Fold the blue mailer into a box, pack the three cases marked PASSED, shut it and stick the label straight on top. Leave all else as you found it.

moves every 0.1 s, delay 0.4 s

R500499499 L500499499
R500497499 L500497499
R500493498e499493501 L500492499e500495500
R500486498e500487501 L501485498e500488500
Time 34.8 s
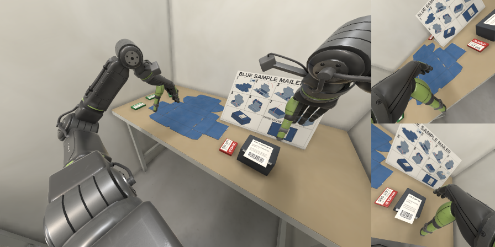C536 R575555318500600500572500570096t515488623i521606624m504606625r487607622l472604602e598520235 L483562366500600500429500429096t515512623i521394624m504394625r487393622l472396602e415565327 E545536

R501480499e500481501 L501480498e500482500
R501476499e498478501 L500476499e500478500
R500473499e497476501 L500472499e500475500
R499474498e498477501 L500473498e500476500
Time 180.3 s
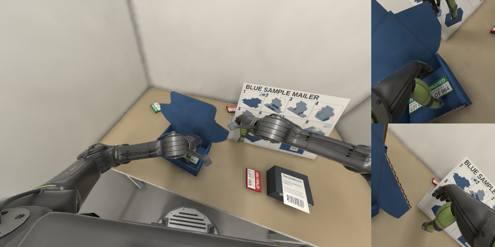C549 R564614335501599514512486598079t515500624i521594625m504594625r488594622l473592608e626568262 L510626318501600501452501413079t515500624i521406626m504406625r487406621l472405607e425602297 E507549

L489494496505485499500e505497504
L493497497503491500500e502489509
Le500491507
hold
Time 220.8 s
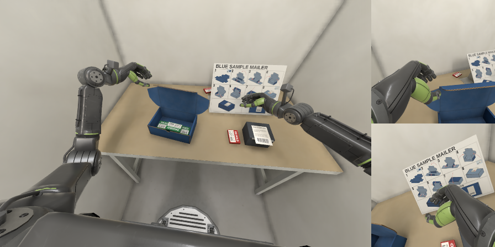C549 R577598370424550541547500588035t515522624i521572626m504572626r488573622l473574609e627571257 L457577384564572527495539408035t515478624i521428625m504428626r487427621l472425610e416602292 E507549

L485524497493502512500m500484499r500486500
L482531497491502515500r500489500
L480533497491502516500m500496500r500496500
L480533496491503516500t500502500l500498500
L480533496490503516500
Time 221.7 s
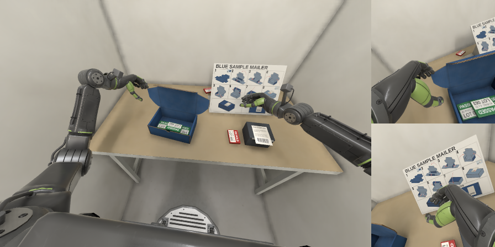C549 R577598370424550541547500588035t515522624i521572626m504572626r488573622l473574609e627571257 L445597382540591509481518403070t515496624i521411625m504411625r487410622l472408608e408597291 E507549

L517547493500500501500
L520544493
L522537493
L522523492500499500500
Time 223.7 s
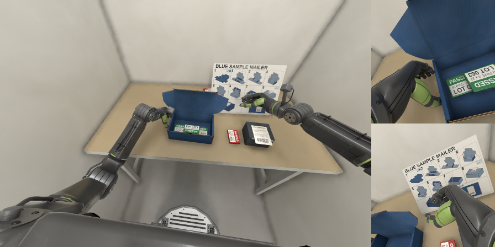C549 R576599370424550541547500588035t515522624i521572626m504572626r488573622l473574609e627571257 L475632368526597505498506400070t518496624i521410625m504411626r487410622l473410609e424617280 E507549

L470464493500498482500
L476470495500499485500
L482479496500499489500
L490489498500500494500
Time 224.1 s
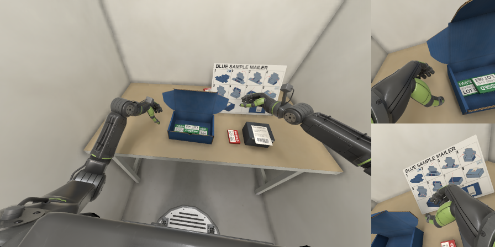C549 R577598370424550541547500588035t515522624i521572626m504572626r488573622l473574609e627571257 L462617366547588506502506400070t516496624i521410625m504411626r487410622l473410609e415615276 E507549

L497496499500500498500
hold
hold
hold
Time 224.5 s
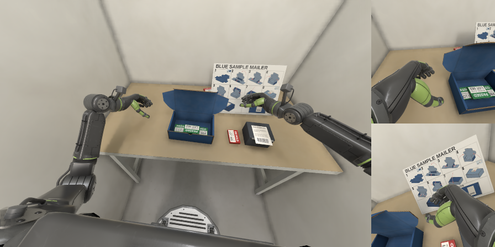C549 R577598370424550541547500588035t515522624i521572626m504572626r488573622l473574609e627571257 L454605364564577507505506400070t515496624i521410625m504411626r487410622l473410609e412614275 E507549

hold
L501499499
hold
hold
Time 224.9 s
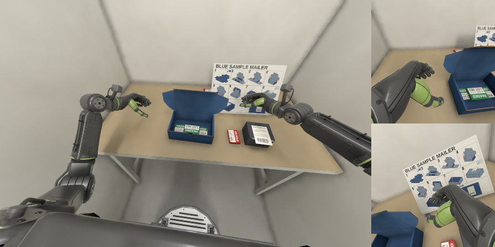C549 R576598370424550541547500588035t515522624i521572626m504572626r488573622l473574609e627571257 L453605364564576507505505400070t515496624i521410625m504411626r487410622l473410609e412614275 E507549

hold
R490494500500497500500 L503494508500500496500t500488500i500513500m500512500r500512500l500511500
R480489501500493500500 L507489520499501491500
R469488503500491500500 L512483534498502485500t500488500i500512500m500512500r500512500l500511500
R465491505500491500500 L516479543498502481500t500490500
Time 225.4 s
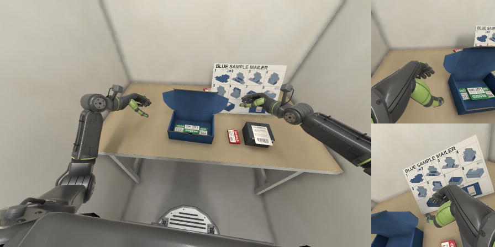C549 R576598370424550541547500588035t515522624i521572626m504572626r488573622l473574609e627571257 L454605364564576507505505400070t515496624i521410625m504411626r487410622l473410609e412614275 E507549

R467500506500494500500 L519482540498501481500t500498500i500505500m500506500r500505500l500505500
R473508506 L521489531499501485500t500498500i500504500r500504500
R480510504 L524499517500500492500i500501500m500501500
R486506503 L525507505500499497500t500492499i500503500m500502499
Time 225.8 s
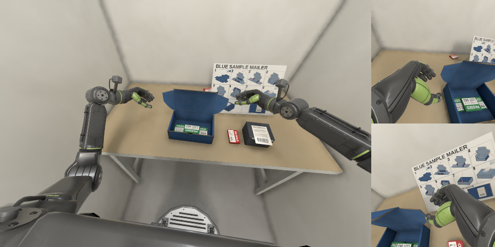C549 R567595371420550533538500592035t515522624i521572626m504572626r488573622l473574609e626571261 L458599375576565504503503400046t515484624i521424625m504423626r487423622l473421609e416611282 E507549

R493502500 L521509500t500497500i500501500m499500500
R497500499 L515507499t500494499i500504499m500503499
R500499499 L507504499t500501500i500499500m499500500
Li500499500
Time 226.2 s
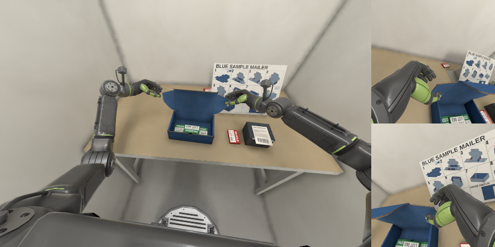C549 R556598374419550530535500594035t515522624i521572626m504572626r488573622l473574609e620574268 L470597386587550502502500400038t515480624i521427625m504427625r487427622l473426609e427607292 E507549

hold
Lm500499500
hold
hold
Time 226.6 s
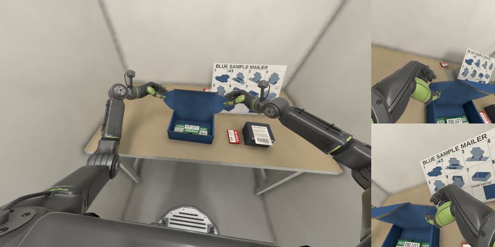C549 R555599374419550530535500594035t515522624i521572626m504572626r488573622l473574609e620575268 L474599387587550503503500400034t515477624i521428625m503429625r487427622l473426609e430609292 E507549

R500499499 L500499499
R501499499
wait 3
R499499499t500505500i500494500m500494500r500494500l500496500 L498499498t500496500i500504500m500505500r500505500l500505500
R499500499500499500500 L497499497500499500500
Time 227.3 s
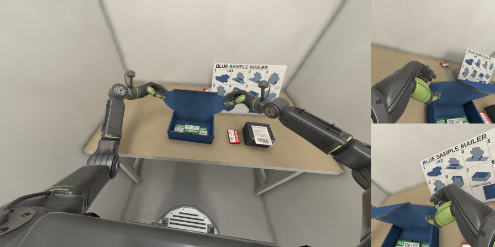C549 R556599374419550530535500594035t515522624i521572626m504572626r488573622l473574609e620575268 L474599387587550503503500400034t515478624i521428625m504428625r487427622l473426609e430609292 E507549

Ri500494500m500494499r500494500l500496500 L497499497i500504500r500505500l500505500
Rt500504500i500494499m500494499r500494500l500495500 Lt500497500i500504500m500505500r500505500l500505500
Rt500504500i500494500m500494500r500494500l500495500 L499498499t500497500i500504500r500505500l500505500
Ri500495500r500494500l500495500 Li500504500m500505500r500505500l500505500
Rt499504500i500496500m500495500r500494500l500494500 Lt500497500i500504500m500505500r500506500l500505500
Rt499504500i500494500m500494500r500494500l500494500 Lt500497500i500504500m500505500r500505500l500505500
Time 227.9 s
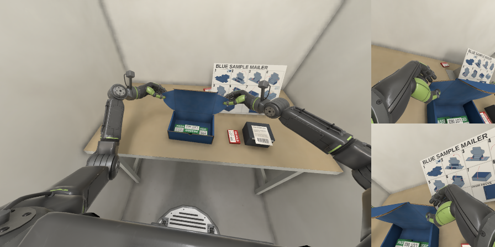C549 R556599374419550529534500594025t515526624i521566626m504566626r488567622l473571609e620574268 L473599386586550503504500400027t515474624i521432625m504432625r487432622l473430609e429609291 E507549

Rt500504500m500494500r500494500l500494500 L499499498500499500500t500496500i500504500m500505500r500506500l500505500
R498499497500502500500t500504500i500495500m500495500r500494500l500494500 L499499497500498500500t500496500i500504500m500505500r500506500l500505500
R496500493500507500500t500505500i500494500m500494500r500495500l500494500 L500499494500493500500t500496500i500504500m500505500r500506500l500505500e506509492
R495499490500512500500t500505500l500494500 L501499491500488500500t500496500i500505500m500505500r500506500l500505500
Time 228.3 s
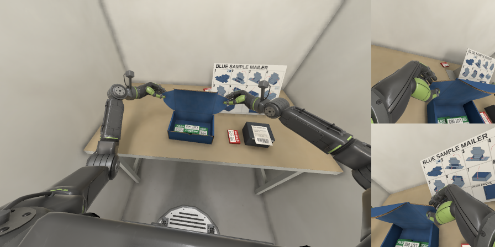C549 R556599374419550529534500594014t515531624i521559625m504559625r488559622l472563609e620574268 L473599386586550503504500400018t515471624i521437625m504439625r487439622l473437609e429609291 E507549

R495498488501516500500t500503499i500498499m500499499r500498499l500493500 L502499487500485500500t500496500i500505500m500505500r500501500l500505500
R494498488501518500500t501509497i500496497m500499498r500496498 L502499485500483500500t499496500i500505500m500504500
R492498488500519500500t502516494i499494496m500497497r501495498 L504500485500481499500t500498500i500505500m500501500
R490498489500519501500t503518493i499493496m500496497r501494497 L506499486500481499500t500497499i500501499m501502499r501503499l500503500e510515480
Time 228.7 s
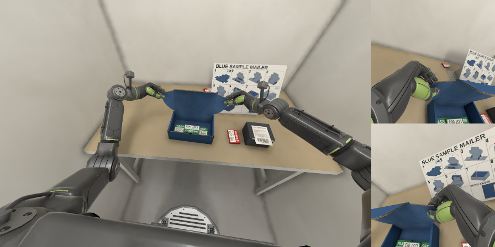C549 R555599373421550535540500592003t515535625i521553626m504552626r487554623l472556610e620578266 L473599385586550510511500401008t515466624i521442625m504444625r487446622l473443609e431613287 E507549

R488498489500519501500i499493498m500494498l501499500 L508499486500481499500t501491497i499503498m501505497r501504498e509512483
R486498489500519500500r501493497 L509499486500481500500t502485494i499506496m501507496r501505498e509509486
R485498490500519500500t504515495i500492497r501494498 L510499486499481499500t502484494i499508497e510507489
R483498492500519501500i500491496r501496498 L511499488500481499500m500507497r500503499e510505493
